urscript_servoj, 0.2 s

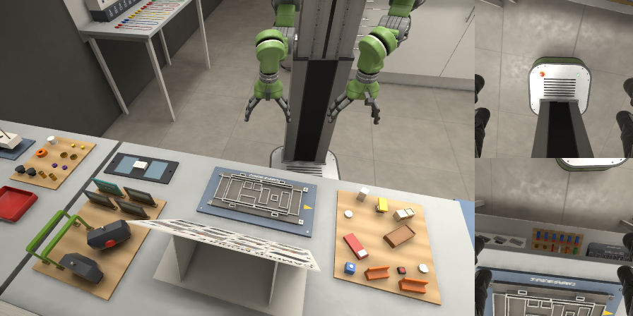R joints 8 -38 75 81 106 164 8, 391 -242 173, 0 0 -100, 0 100 0, 126, tips 18 -74 147, 18 74 147, -18 74 147, -18 -74 147. L joints -26 -40 89 62 122 145 -122, 386 49 172, 0 0 -100, 0 -100 0, 126, tips 18 74 147, 18 -74 147, -18 -74 147, -18 74 147. Torso joints 823. Base. Camera 1131 -227 776, -66 -12 -74, -12 99 -6
servoj([0.1427, -0.6625, 1.3056, 1.4154, 1.8497, 2.8570, 0.1363]) # right
rq_move(0) # right
set_thumb([0.018, -0.074, 0.147]) # right
set_index([0.018, 0.074, 0.147]) # right
set_middle([-0.018, 0.074, 0.147]) # right
set_ring([-0.018, -0.074, 0.147]) # right
servoj([-0.4516, -0.7058, 1.5572, 1.0886, 2.1365, 2.5267, -2.1240]) # left
rq_move(0) # left
set_thumb([0.018, 0.074, 0.147]) # left
set_index([0.018, -0.074, 0.147]) # left
set_middle([-0.018, -0.074, 0.147]) # left
set_ring([-0.018, 0.074, 0.147]) # left
set_torso([0.823])
set_base([0.000, 0.000, 0.0000])

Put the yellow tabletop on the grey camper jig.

servoj([0.1433, -0.6556, 1.3031, 1.4095, 1.8506, 2.8565, 0.1363]) # right
servoj([-0.4507, -0.6980, 1.5552, 1.0817, 2.1371, 2.5264, -2.1247]) # left
set_base([0.004, -0.001, 0.0022])
